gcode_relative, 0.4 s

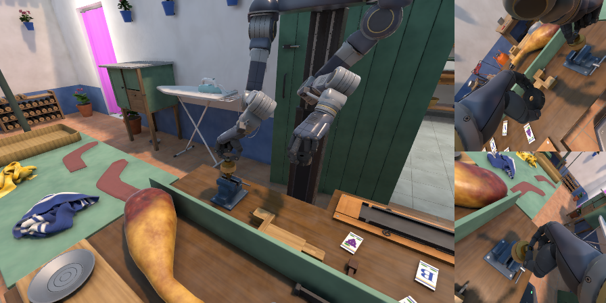R 472 -123 171, 1 0 -100, 20 -98 0, 5, tips 17 33 106, 18 60 108, 6 45 63, -10 43 56, -22 42 51. L 415 119 233, 0 0 -100, -94 34 0, 52, tips 15 -13 124, 24 -79 126, 6 -80 125, -10 -43 56, -22 -42 51. Base. Camera 996 284 555, -70 -55 -46, -60 80 -4

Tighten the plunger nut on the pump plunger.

T1 G91 G1 X0.0 Y0.0 Z-0.1 A0.1 B0.1 C4.8 S8.7
T1 M100 (thumb) -1.5 -11.2 4.6
T1 M100 (index) -2.6 14.4 6.1
T2 G91 G1 X0.2 Y0.4 Z-0.2 A0.0 B0.0 C0.0 S36.8
